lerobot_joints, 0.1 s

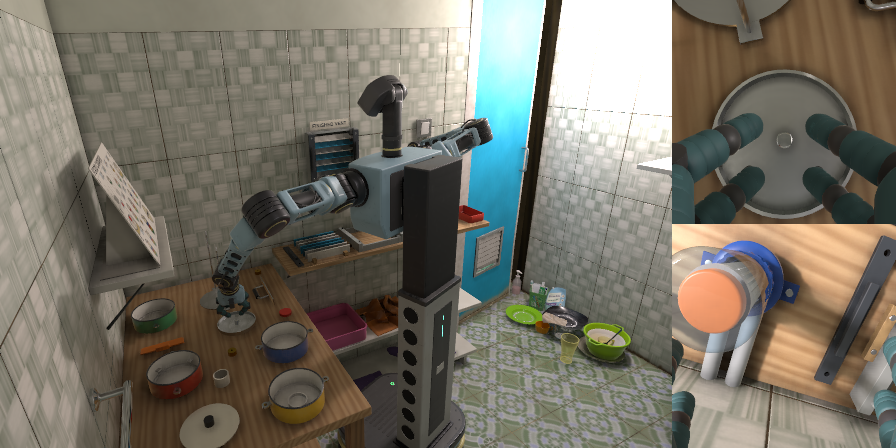R joints 45 116 -60 117 -79 71 94, 302 -499 228, 0 0 -100, 0 100 0, 112, tips 19 -66 131, 19 66 131, -19 66 131, -19 -66 131. L joints 51 105 -99 106 128 -21 26, 337 477 72, 43 -25 -87, -50 -87 0, 24, tips 19 20 131, 19 -20 131, -19 -20 131, -19 20 131. Torso joints 754. Base. Camera -751 1024 817, 67 -64 -37, -70 -71 -5
{"right_j1.pos": 44.7, "right_j2.pos": 116.1, "right_j3.pos": -60.3, "right_j4.pos": 117.3, "right_j5.pos": -78.8, "right_j6.pos": 71.0, "right_j7.pos": 94.3, "right_grip.pos": 100, "right_thumb_x.pos": 18.6, "right_thumb_y.pos": -66.2, "right_thumb_z.pos": 131.0, "right_index_x.pos": 18.6, "right_index_y.pos": 65.7, "right_index_z.pos": 131.2, "right_middle_x.pos": -18.6, "right_middle_y.pos": 65.7, "right_middle_z.pos": 131.2, "right_ring_x.pos": -18.6, "right_ring_y.pos": -65.7, "right_ring_z.pos": 131.2, "left_j1.pos": 51.3, "left_j2.pos": 104.9, "left_j3.pos": -98.6, "left_j4.pos": 105.8, "left_j5.pos": 127.8, "left_j6.pos": -20.9, "left_j7.pos": 25.5, "left_grip.pos": 21, "left_thumb_x.pos": 18.6, "left_thumb_y.pos": 20.0, "left_thumb_z.pos": 130.9, "left_index_x.pos": 18.6, "left_index_y.pos": -19.9, "left_index_z.pos": 130.9, "left_middle_x.pos": -18.6, "left_middle_y.pos": -19.9, "left_middle_z.pos": 130.9, "left_ring_x.pos": -18.6, "left_ring_y.pos": 19.9, "left_ring_z.pos": 130.9, "t1.pos": 754.4, "forward.pos": 0.0, "left.pos": 0.0, "turn_left.pos": 0.0}

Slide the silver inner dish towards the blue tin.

{"right_j1.pos": 44.7, "right_j2.pos": 116.1, "right_j3.pos": -60.3, "right_j4.pos": 117.3, "right_j5.pos": -78.8, "right_j6.pos": 71.1, "right_j7.pos": 94.4, "right_grip.pos": 100, "right_thumb_x.pos": 18.6, "right_thumb_y.pos": -65.8, "right_thumb_z.pos": 131.2, "right_index_x.pos": 18.6, "right_index_y.pos": 65.7, "right_index_z.pos": 131.2, "right_middle_x.pos": -18.6, "right_middle_y.pos": 65.7, "right_middle_z.pos": 131.2, "right_ring_x.pos": -18.6, "right_ring_y.pos": -65.7, "right_ring_z.pos": 131.2, "left_j1.pos": 50.8, "left_j2.pos": 102.7, "left_j3.pos": -98.8, "left_j4.pos": 104.5, "left_j5.pos": 127.4, "left_j6.pos": -19.7, "left_j7.pos": 26.2, "left_grip.pos": 21, "left_thumb_x.pos": 18.6, "left_thumb_y.pos": 20.4, "left_thumb_z.pos": 131.1, "left_index_x.pos": 18.6, "left_index_y.pos": -20.3, "left_index_z.pos": 131.0, "left_middle_x.pos": -18.6, "left_middle_y.pos": -20.3, "left_middle_z.pos": 131.0, "left_ring_x.pos": -18.6, "left_ring_y.pos": 20.3, "left_ring_z.pos": 131.0, "t1.pos": 754.3, "forward.pos": 0.1, "left.pos": -0.1, "turn_left.pos": 0.0}
